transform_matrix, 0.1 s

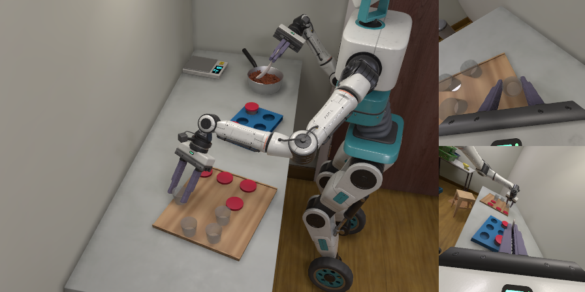R 414 -39 224, 18 95 -24, 91 -7 40, 3. L 507 660 44, 20 54 -82, 93 -36 0, 51. Base. Camera -12 1566 1091, 30 -72 -63, -92 -39 1
right matrix: -0.363 0.914 0.181 0.414 0.289 -0.074 0.954 -0.039 0.886 0.399 -0.238 0.224; gripper: 0.003
left matrix: 0.295 0.934 0.204 0.507 0.762 -0.358 0.540 0.660 0.577 -0.004 -0.817 0.044; gripper: 0.051
base: 0.000 0.000 0.000

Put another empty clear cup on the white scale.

right gripper: 0.000
left matrix: 0.295 0.934 0.204 0.507 0.762 -0.359 0.539 0.660 0.577 -0.003 -0.817 0.051; gripper: 0.049
